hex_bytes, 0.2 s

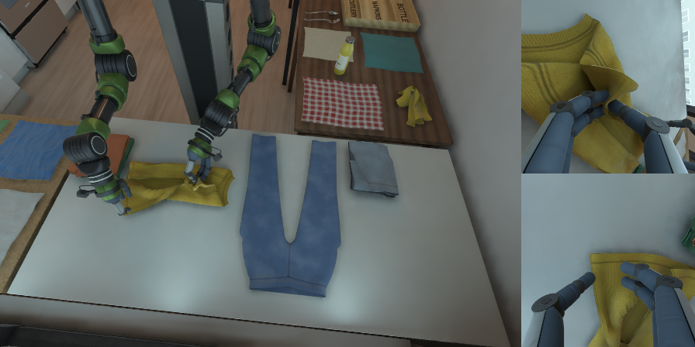R -417 795 323, 0 100 2, -36 -2 93, 35, tips 0 -27 145, 12 25 147, -12 25 147. L -194 786 407, -17 83 -53, -56 -53 -64, 0, tips 0 7 142, 12 -7 145, -12 -8 144. Base. Camera 838, 3 88 48, 100 -3 0

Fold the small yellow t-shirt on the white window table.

803800859800800800B77800800800800800800800800800800800800800800800FF4800800800800800800800800800800800800
